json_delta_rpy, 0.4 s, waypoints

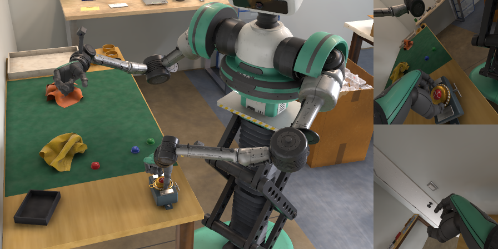R 532 -306 381, 28 96 -10, 96 -27 6, 24, tips 15 20 124, 15 74 125, 6 44 75, -10 40 66, -21 39 59. L 384 -96 61, -2 0 -100, 44 90 0, 26, tips 14 -19 124, 14 -76 125, 6 -44 68, -10 -40 60, -21 -39 55. Base. Camera 1186 706 983, -64 -56 -53, -67 74 2

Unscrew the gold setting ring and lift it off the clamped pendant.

{"right": {"position": {"x": -0.2, "y": 0.1, "z": 0.2}, "grip": 0.24, "thumb": {"thumb_x": -0.2, "thumb_y": 0.6, "thumb_z": 0.2}, "index": {"index_x": -0.7, "index_y": 0.1, "index_z": -0.3}, "middle": {"middle_x": 0.0, "middle_y": 0.0, "middle_z": 0.1}, "ring": {"ring_x": -0.1, "ring_y": 0.1, "ring_z": 0.1}, "little": {"little_x": 0.4, "little_y": -0.1, "little_z": 0.0}}, "left": {"position": {"x": -1.8, "y": -0.8, "z": 1.9}, "rotation": {"roll": 0.7, "pitch": 0.3, "yaw": 44.0}, "grip": 0.12, "thumb": {"thumb_x": 1.7, "thumb_y": -13.2, "thumb_z": -2.6}, "index": {"index_x": 1.8, "index_y": 15.9, "index_z": -2.9}, "middle": {"middle_x": 0.0, "middle_y": 0.0, "middle_z": -4.0}, "ring": {"ring_x": 0.0, "ring_y": -0.1, "ring_z": -2.1}, "little": {"little_x": -0.1, "little_y": -1.1, "little_z": -2.7}}, "base": {"forward": 0.1, "left": 0.0, "turn_left": 0.0}}
